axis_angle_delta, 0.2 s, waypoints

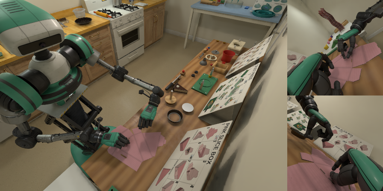R 479 -103 899, 67 17 -72, 72 9 69, 0, tips 15 39 123, 16 57 126, 6 43 75, -10 40 66, -21 39 60. L 538 5 935, -1 -40 -92, 13 91 -39, 22, tips 17 -21 106, 17 -73 108, 6 -44 74, -10 -40 66, -21 -39 60. Base. Camera 712 -393 1658, -27 64 -72, 93 36 -2

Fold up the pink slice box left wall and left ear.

right position: 0.1 0.0 -0.9; rotation: -0.68 0.73 -0.10 0.9; gripper: 1.3; thumb: 0.0 -1.7 0.3; index: 0.0 0.0 0.0; middle: 0.0 0.0 -0.1; ring: 0.0 0.1 0.0; little: 0.0 0.0 0.0
left position: 0.4 -0.9 -1.5; rotation: 1.00 -0.01 -0.06 8.1; gripper: 2.1; thumb: 0.0 0.0 0.0; index: 0.0 0.0 0.0; middle: 0.1 0.0 0.0; ring: 0.1 0.0 0.0; little: 0.0 0.0 0.0
base: 0.0 0.0 0.0
